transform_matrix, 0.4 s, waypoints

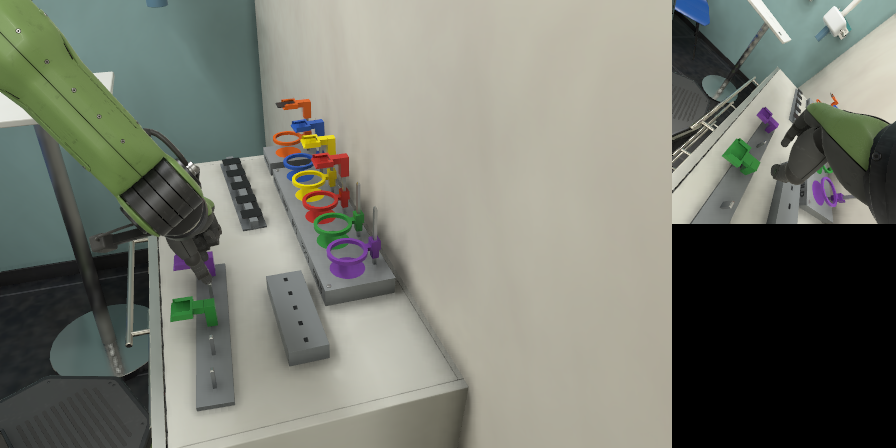R 238 -540 123, 23 -4 -97, 48 87 8, 19, tips 15 23 124, 16 71 125, 7 44 74, -10 40 66. Base. Camera -67 -1130 602, 58 61 -54, 72 -69 0
matrix: -0.844 0.482 0.235 0.238 0.488 0.872 -0.036 -0.540 -0.222 0.084 -0.971 0.123; gripper: 0.019; thumb: 0.015 0.023 0.124; index: 0.016 0.071 0.125; middle: 0.007 0.044 0.074; ring: -0.010 0.040 0.066
base: 0.000 0.000 0.000

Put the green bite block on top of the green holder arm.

matrix: -0.844 0.483 0.233 0.238 0.488 0.872 -0.038 -0.540 -0.222 0.081 -0.972 0.065
